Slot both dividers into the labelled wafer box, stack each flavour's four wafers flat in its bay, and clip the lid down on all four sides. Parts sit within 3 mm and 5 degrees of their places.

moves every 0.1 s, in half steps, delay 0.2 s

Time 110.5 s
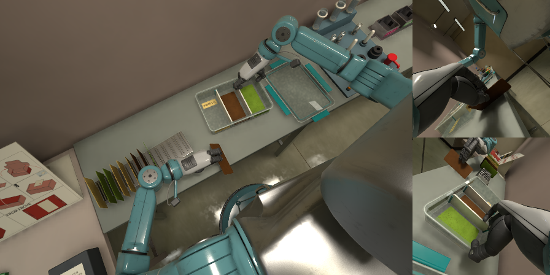C570 R527683365504600502408504461036t515512612i515581612m506544566e605641338 L497684297557577529431564467004t514464625i521445626m504445626e447647209

R500500500 Lt501503500
R500492500m500500502 L496500499
R500480500t500499500 L491500495
R491472485t501500500m500500502 L486494492m500500499
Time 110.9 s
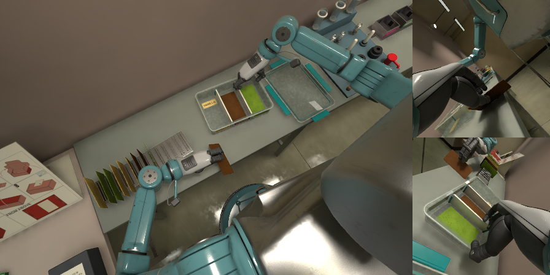C570 R527683365504600502408505461036t514512612i515582613m506544570e605641338 L497684297557577529431564467014t515467625i521439626m504438626e447647209

R478468460499498502500m500500503 L483486489e483480492
R462476435499496502500 L479472488e477472490
R450490418499496502500m500500502 L474458488
R446500410499496502500 L465450490496500505500
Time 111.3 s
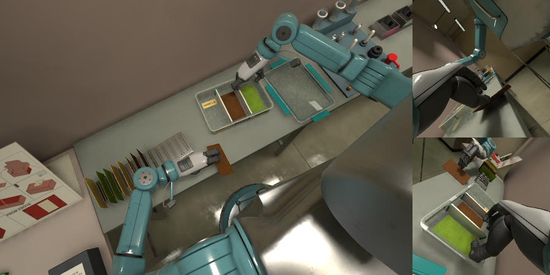C570 R523677357503600501408504460036t515512612i515582613m506544573e604641338 L493681295557577529431564467014t515468625i521439626m504439625e444643207

R446502407499496502500 L448450492490498513500
R446502407500496503500 L436464498487496520500
R446502407500496503500 L431484504485496526500
R444502409499496502500 L430496509485496529500
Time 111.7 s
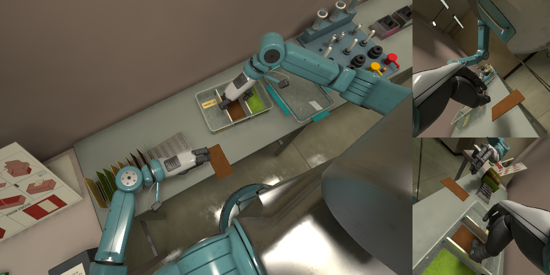C570 R511677338502600501410503457036t515512612i515582613m506544574e597646333 L483672293550583525426556462014t515468625i521438626m504438625e436633205

R444502409499496502500 L430500512484496531500
R447504408498496503500e451518462 L430502512482496529500
R447508411498496503500 L430500512482496529500
R458526430499496502500 L431500510484496531500
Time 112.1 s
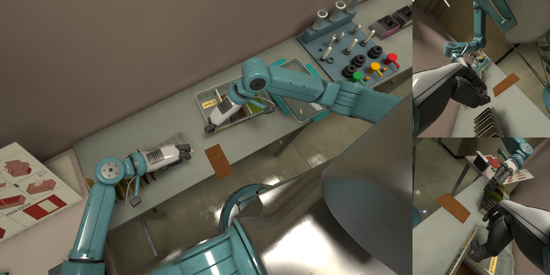C570 R499677318501600501411501455036t515512612i515582613m506544574e587649327 L467672295530594515418534455014t515468625i521438626m504438625e430624209

R473550456 L431500510484494531500
R489556479 L434502510482494529500
R498544493 L443502509485496526500
R500526500 L457508507490498520500
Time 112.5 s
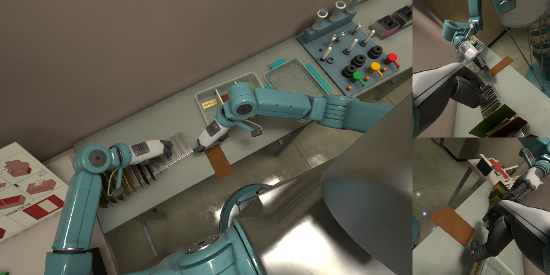C570 R493686307501600500412501453036t515512612i515582613m506544574e582652320 L451672296508600504415509449014t515468625i521438626m504438625e427621215

L476516504494500511500
L490516503496500505500
hold
hold
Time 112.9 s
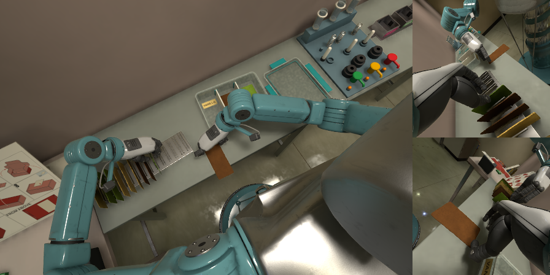C570 R493689307500600500412500453036t515512612i515582613m506544574e583653319 L445675297499600498415498448014t515468625i521438626m504438625e427622218

R500502500 L502500501502500501500
R502508501500502500500 L499500507
R502514504500504500500 L499502512500500503500
R504522505500506500500 L499512512499502504500
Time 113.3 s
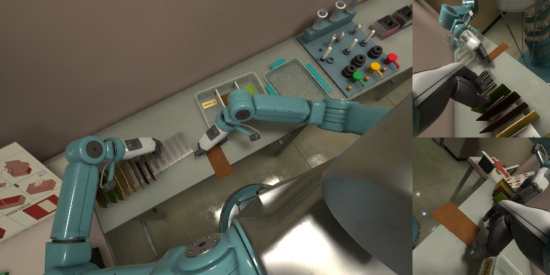C570 R493690307500600500411500454036t515512612i515582613m506544574e583653319 L445675298498600498415497448014t515468625i521438626m504438625e427622218

R505526504500506500500 L498522509
R502524501 L499524504
R500518500 L500520500
R500510500 L495512496502500497500
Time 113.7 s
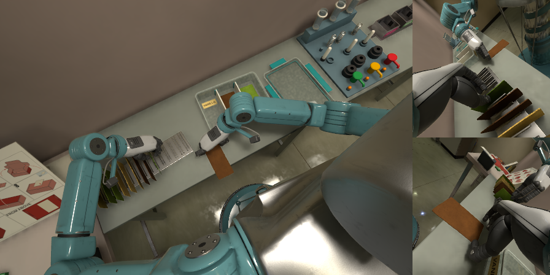C570 R493695308500600500410500457036t515512612i515582613m506544574e584655318 L444679300496600498414496449014t515468625i521438626m504438625e428625221

L491506495505500494500
L492502497
L497502498
Rt500499500 L498500499501500498500
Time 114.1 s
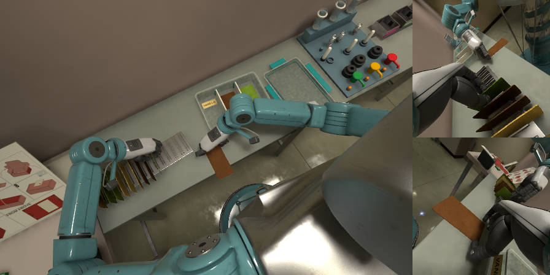C570 R493695308500600500410500457036t515512612i515582613m506544574e584655318 L443680299499600500414499448014t515468625i521438626m504438625e428625220

L500500500
hold
Rt501503496i501497496 Lt500495499i500504499m500502500
R502506501t501505495i501495495 Lt500493499i500506499m500505500
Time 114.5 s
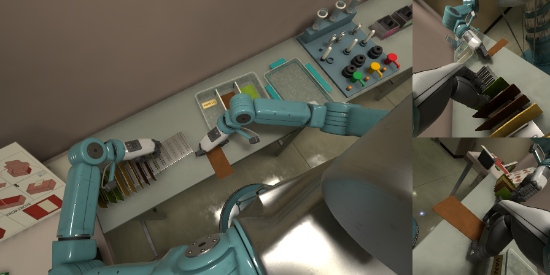C570 R493695308500600500410500457036t515512611i515582612m506544574e584655318 L443680299500600501414500448014t515468625i521438626m504438625e428625219

R500506500t501505496i501495496 Li500505500
Rt500501500i500499500 Lt500496500i500504500m500505500
Rt499502500i500496500m500500499 Lt500497500i500504500m500505500
Rt499503500i500495500m500500497 Lt500497500i500505500m500505500
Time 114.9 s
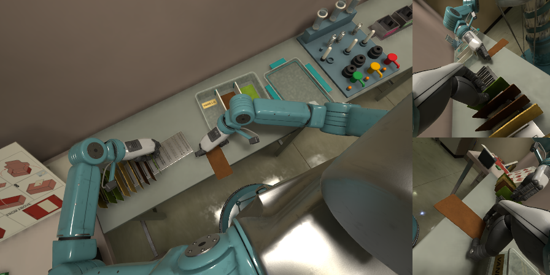C570 R493696308500600500410500457033t517515608i516581609m506544574e584655317 L443680299500600501414500448003t515461624i521444625m504443625e428625219

R502500501 L500498500t500501500i500501500m500503500
R502490504m500500497 L500488500t500496498i500501499m500500499
R505474509m500500497 L503476500
R508446516 L518468499502500494500t500494498i500502499m500501499
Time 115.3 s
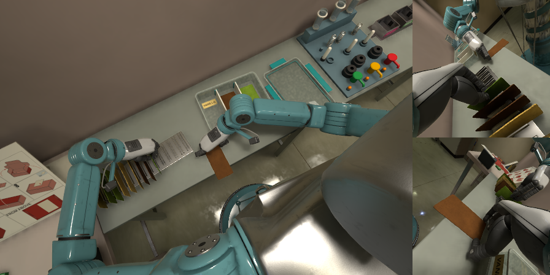C570 R494696308500600500410500457033t516514609i515580609m506544571e585655318 L443679299500600501414500448000t515462624i521446625m504447626e428625219

R510424523m500500497 L538468497507500488500t500495499i500503499
R512412527 L563482493513502477500
R514408531m500500497 L583496494516504469500
R514406534 L593504494517504468500e512516474
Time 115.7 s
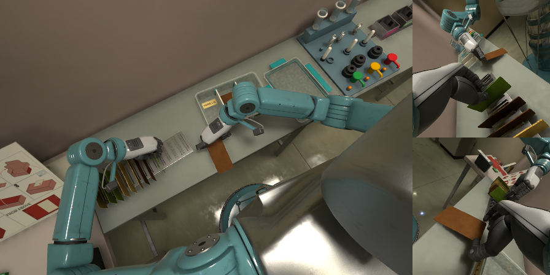C570 R496681313500600500410500457033t516514609i515580609m506544568e585651323 L451674298508599506415510449000t515460624i521446625m504446625e428623216

R516408538 L595506492519502469500
R524422551500502497500 L595506492519502466500
R533438569500504497500 L593506494519504466500
R539466586500504497500 L593508494519504466500
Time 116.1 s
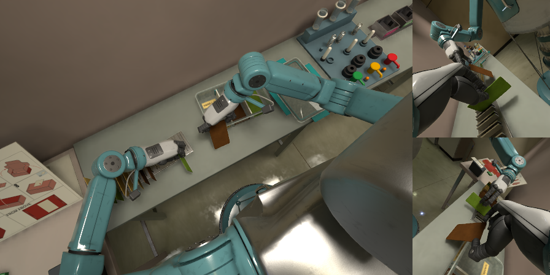C570 R500662321500600500410501457033t516514609i515580609m506544566e584644331 L472674297532593518419537454000t515460624i521446625m504446625e432628211

R542488596502506497500 L592510493517502468500
R542498593502506497500 L581518494515502474500
R539502583501506498500 L562528495513502480500
R528504562500504497500 L535534497507502488500
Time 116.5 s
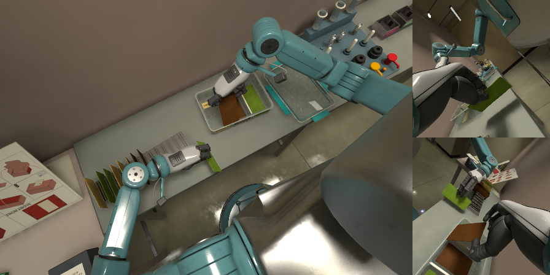C570 R508657340502600501408503461033t516514609i515580609m506544566e591639338 L492676296552581528429559462000t515460624i521446625m504446625e441640207

R518502539 L514530498502502494500
R507500518 L503518500
hold
hold
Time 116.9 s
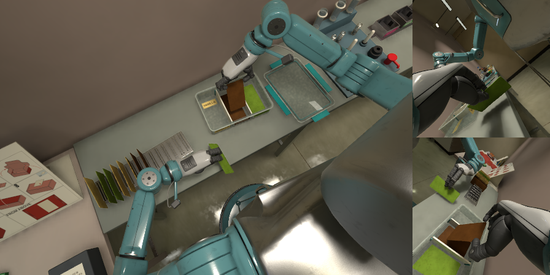C570 R513658350504600501407504462033t516514609i515580609m506544566e594637340 L497682296557576531433565465000t515460624i521446625m504446625e447646207

hold
R509524479502500501500 L500504500502500501500
R517546462500500503500 L502510501
R515554464 L503512502502498501500
R506548482499500502500 L503510502503498502500
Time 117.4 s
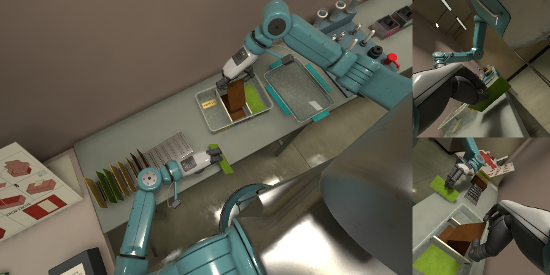C570 R514661347503600501407504462033t516514609i515580609m506544566e597640338 L497683296557576531432565465000t515460624i521446625m504446625e447647207

R494534511 L500506500502500501500
R485522539
R477520558
R474526566
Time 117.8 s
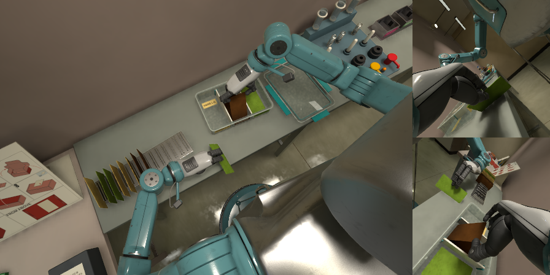C570 R514670346502600501407502462033t516514609i515580609m506544566e597643336 L497684296556577532432564465000t515460624i521446625m504446625e448647207

R476536557
R483542542 Lt501496499
R492544519
R500542500
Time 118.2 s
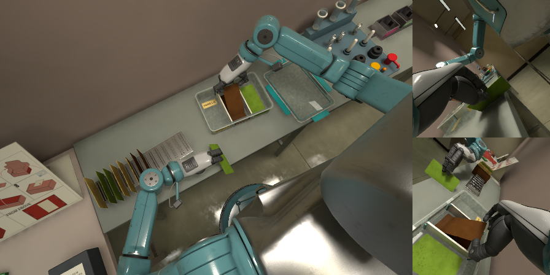C570 R509677358502600500407502462033t516514609i515580609m506544566e590639337 L497684296556577532432564465000t515460624i521446625m504446625e448647207

R503532492
R502518497
R501508498
hold
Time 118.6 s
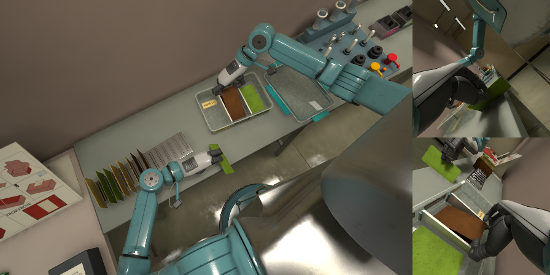C570 R509684359502600501407502462033t516514609i515580609m506544566e590641336 L497684296556577532432564465000t515460624i521446625m504446625e448647207

hold
Rt499503499i501496499 Lt501497499
Rt500501500i500499500 L498502499t500499500i500501500m500501500
Rt500499501i500501501 Lt500501500i500499500m500499500
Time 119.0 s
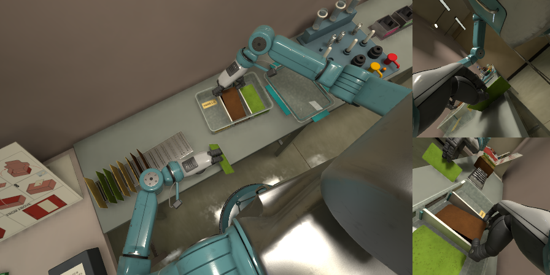C570 R509685359502600501407502462033t516515609i515580609m506544566e590642336 L497684296556577532432564465000t515460624i521446625m504446625e448647207

Rt500498502i500502502 Lt500501500i500498500m500498500
Rt500498503i500502503 Lt500502500i500498500m500497500
Rm500500504 Lt500503500i500497500m500497500
Rt500499501m500500506 Lt500506500i500495500m500495500
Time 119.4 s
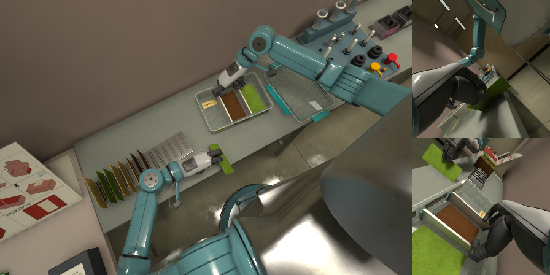C570 R509685359502600501407502462035t516513610i515582612m506544566e590642336 L497685296556577532432564465003t515462624i521444625m504444625e448647207

hold
R500496500 L497500500
R500484500m500500501 L492500497
R498472493 L486496495
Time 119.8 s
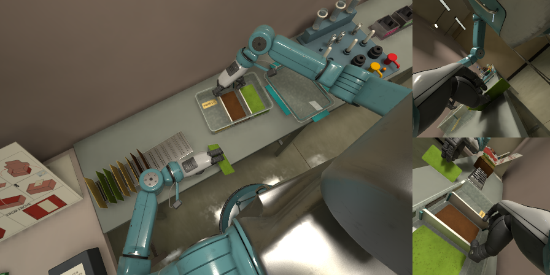C570 R509684359502600501407502462036t516512611i515582613m506544571e590642336 L497685296556576532432564465013t515467624i521439625m504439625e448647207

R492462474m500500502 L483488489
R484464449500498500500 L479474488e481474488
R476480420500494500500m500500502 L474456488e474464485
R468496401499494502500 L463448486498500503500e467454484
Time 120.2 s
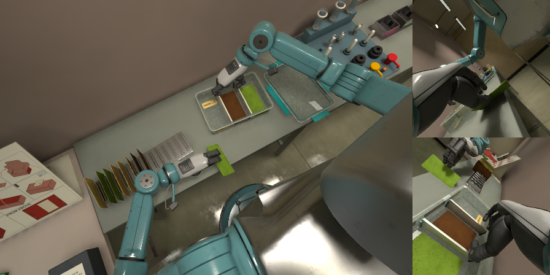C570 R507677354502600501407502462036t516512611i515582613m506544573e591641336 L494682294556576532432564465014t515467624i521439625m504439625e446644205

R467502396499494502500 L440452489492498514500e455440490
R467502396499494502500 L420464496487498523500e449430501
R468502397499494502500 L410482501484498528500
R467504399499494502500 L408494504481498531500
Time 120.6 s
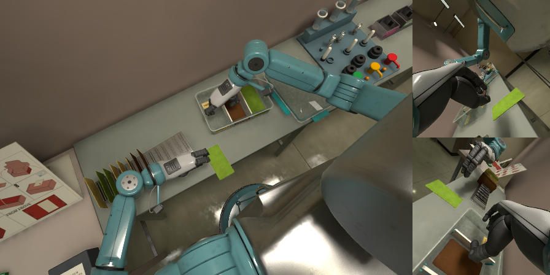C570 R501677332501600501409501458036t516512611i515582613m506544574e588647330 L481672292548583528426556461014t515467624i521439625m504439625e437632203

R467510399500494500500 L408500507480496532500
R472520412500494500500 L408502507479496534500
R481544440 L407502506479496534500
R490558470 L409500506480496532500
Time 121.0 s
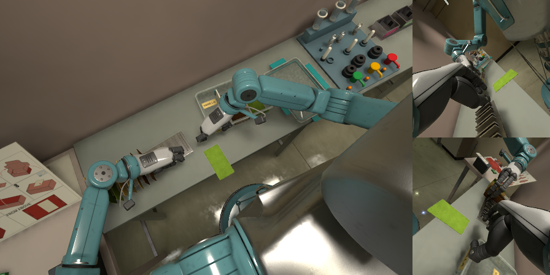C570 R494679311501600501411501454036t516512611i515582613m506544574e582650323 L461672293527595516417531453014t515467624i521439625m504439625e430621208

R496550489 L415500505481498531500
R500530497 L429504506485498526500
R500514500 L456514504491498515500
L480518502495500509500
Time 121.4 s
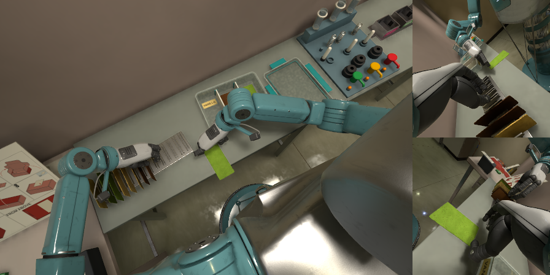C570 R493689307501600501411501454036t516512611i515582613m506544574e582653319 L442673294505600503414506449014t515467624i521439625m504439625e427619213

L494512501
hold
hold
R502506501500498500500 L501510498
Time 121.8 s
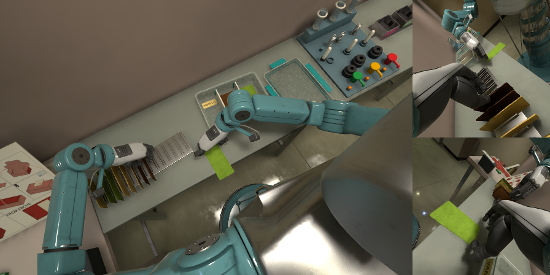C570 R493690307501600501411501454036t516512611i515582613m506544574e582654318 L439675294501600501414501449014t515467624i521439625m504439625e427620215

R500514503499496502500 L501520498
R500522503 L502524501
R502524501500498500500 L502524501497500500500
R500522500500498500500 L498516499
R500516500 L497508498
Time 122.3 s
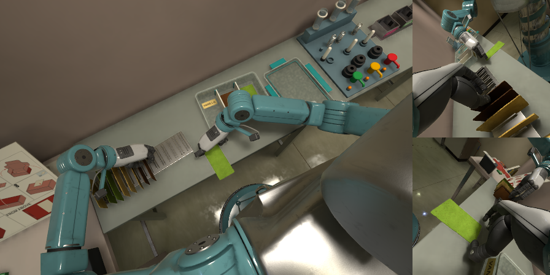C570 R493693307500600500412500452036t516512611i515582613m506544574e583654318 L439679294501600501414501449014t515467624i521439625m504439625e428623215

R500508500
R500504500
hold
hold
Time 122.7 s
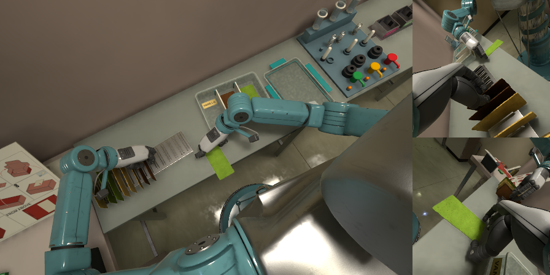C570 R493695307500600500413500451036t516512611i515582612m506544574e583654317 L439681293501600500414501449014t515467624i521439625m504439625e428623215

R500506500t500503497i500497497 Lt500497500i500502500m500503500
Rt501505495i501495495 Lt500494500i500505500m500505500
R502506501i501495496 Lm500505500
Rt500501499i500499500 Lt500495500i500505500m500506500
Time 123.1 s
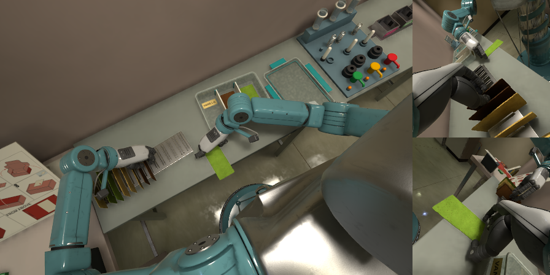C570 R493696307500600500413500451033t516514609i516580610m506544574e583655317 L439681293501600500414501449009t515465625i521441625m504441626e428623215

Rt499502500i500496500m500500499 L498500499t500495500i500505500m500505500
R500498500t499503500i500495500m500500497 L498498499t500495500i500505500m500505500
R502492504 L500488500t500498499i500501499m500501499
R505478509m500500497 L504476501t500496498i499502499m500501499
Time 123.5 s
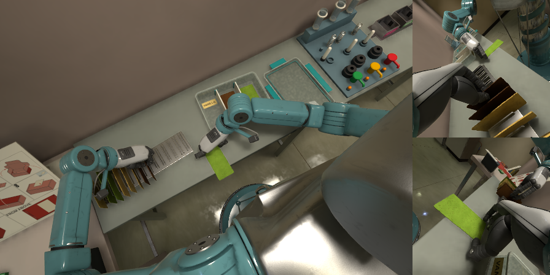C570 R493696307500600500413500451033t516515608i515581609m506544573e583655317 L439681293501600500414501449000t515461625i522446626m504446626e428623215

R512456517m500500497 L519468502504500495500i499501499
R517438523 L540468501508502486500t500494498i499504499m500503499
R522426527m500500497 L568480500513502477500i500504499m500504499
R524418531 L590494501516502472500
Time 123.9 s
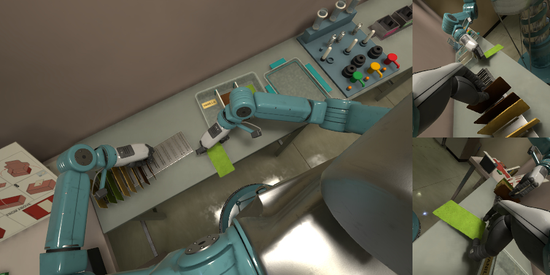C570 R495688311500600500413500451033t516515608i515580610m506544569e585653321 L443675294505600503414506450000t515460624i521446626m504446626e427620214

R525416532 L602504503517502468500e513520483
R525418532i501495499m500501498 L602506503519502466500
R527422536 L602506503519502466500
R531428545 L602504503519502466500
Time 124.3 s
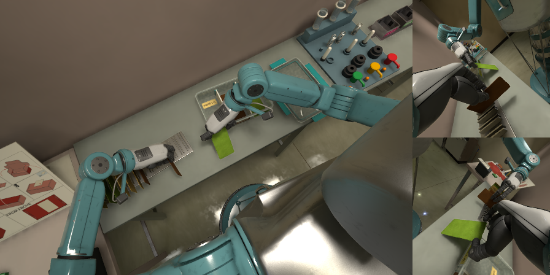C570 R501670318500600500413500451033t516515608i515580610m506544567e586647328 L464674295527595515417531453000t515461624i521446626m504448626e430624209

R541444557500504497500e531462545 L602504503517502468500
R550464569500506497500e545466543 L599508503517502468500
R557482577500508497500 L586518503516502472500
R560496579500508497500 L567528502513502480500
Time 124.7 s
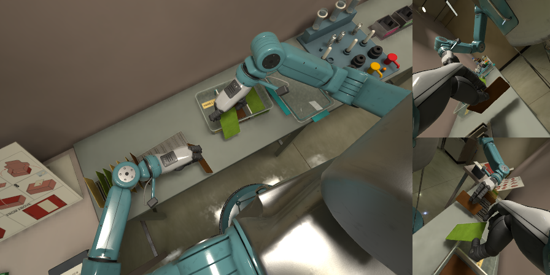C570 R509658329500600500412501453033t516515608i516580610m506545566e592640337 L487675296549583526427555460000t515461624i521446626m504448626e439637207

R560502582502508497500 L538532499507502488500
R559504581502508497500 L514530501
R555504573501508498500 L503518500
R548502562501506498500
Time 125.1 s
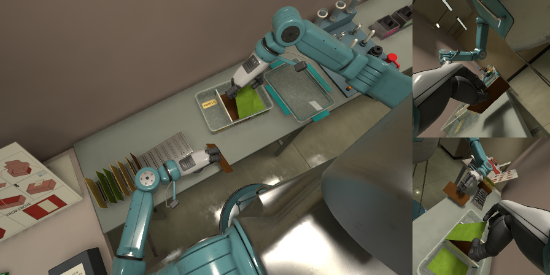C570 R522658347502600501409502459033t516515608i516580610m506545566e604637341 L497681296557576530433565464000t515461624i521446626m504448626e446646207

R536502545501504498500
R521502529
R509502515
R502500504
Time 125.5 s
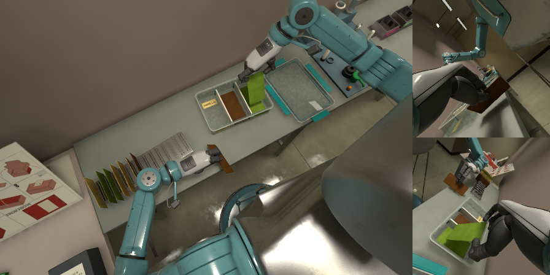C570 R530658357503600501408503462033t516515608i516580610m506545566e609636342 L497682296557576530433565464000t515461624i521446626m504448626e447646207

hold
hold
hold
R508524481499500502500 L502506501502502501500
R514546465496500505500 L503512502505506504500
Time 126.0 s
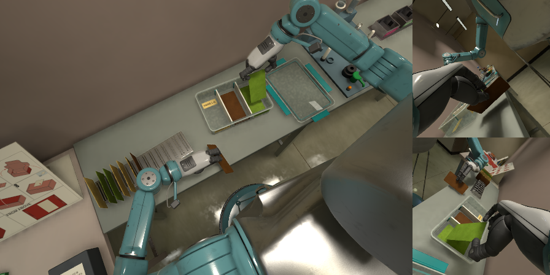C570 R530658357503600501408503462033t516515608i516580610m506545566e609635342 L497682296557576530433565464000t515461624i521446626m504448626e447646207

R515554468 L505514504505508504500
R508548483 L503512502505508504500
R495536509 L502508501503506502500
R486522535
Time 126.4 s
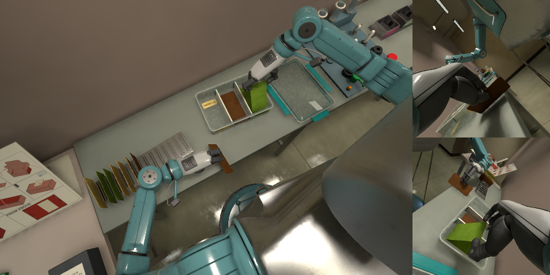C570 R533668352501600500408501462033t516515608i516580610m506545566e615642337 L497684296557577530429564470000t515461624i521446626m504448626e448648209

R478518554 L500500500
R475524562
R480532552
R485536536
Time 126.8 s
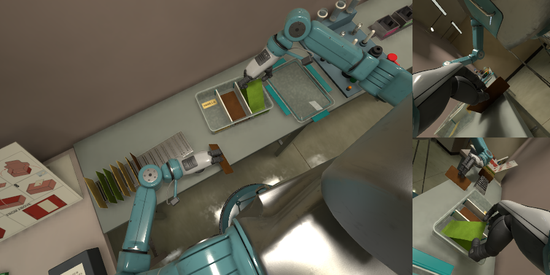C570 R529673361501600499408501462033t516515608i516580610m506545566e608640339 L497684296557577530429564471000t515461624i521446626m504448626e448648210

R493538515
R500536500
R503526492
R504514495
